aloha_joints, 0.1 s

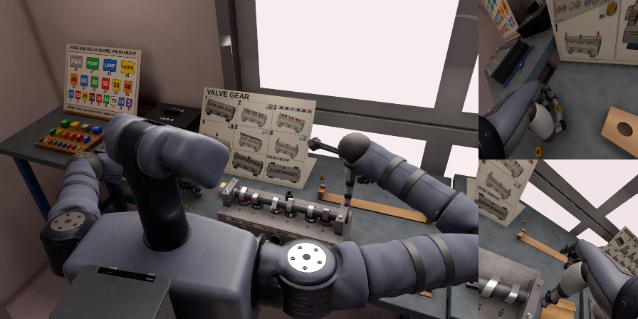R joints 89 73 -76 127 62 -88 71, 481 -310 189, 0 1 -100, 95 -31 0, 71, tips 15 -12 123, 16 104 124, 6 44 78, -10 40 66, -22 39 60. L joints 81 35 -101 91 46 -85 110, 606 216 -4, 0 -1 -100, -71 -71 1, 2, tips 18 -34 106, 19 -58 107, 6 -45 63, -10 -41 57, -22 -41 51. Torso joints 623. Base. Camera -350 -263 874, 78 25 -58, 25 -97 -8
[1.418, 0.606, -1.760, 1.594, 0.810, -1.485, 1.918, 0.02, 0.018, -0.034, 0.106, 0.019, -0.058, 0.107, 0.006, -0.045, 0.063, -0.010, -0.041, 0.057, -0.022, -0.041, 0.051, 1.546, 1.266, -1.324, 2.225, 1.090, -1.539, 1.238, 0.74, 0.015, -0.012, 0.123, 0.016, 0.104, 0.124, 0.006, 0.044, 0.078, -0.010, 0.040, 0.066, -0.022, 0.039, 0.060, 0.623, 0.000, 0.000, 0.000]

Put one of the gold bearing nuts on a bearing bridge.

[1.420, 0.606, -1.759, 1.594, 0.812, -1.487, 1.916, 0.00, 0.019, -0.037, 0.104, 0.019, -0.054, 0.105, 0.006, -0.045, 0.063, -0.010, -0.041, 0.057, -0.021, -0.041, 0.052, 1.547, 1.265, -1.322, 2.224, 1.093, -1.540, 1.236, 0.71, 0.015, -0.009, 0.124, 0.016, 0.101, 0.125, 0.006, 0.044, 0.074, -0.010, 0.040, 0.066, -0.021, 0.039, 0.060, 0.623, 0.000, 0.000, 0.000]
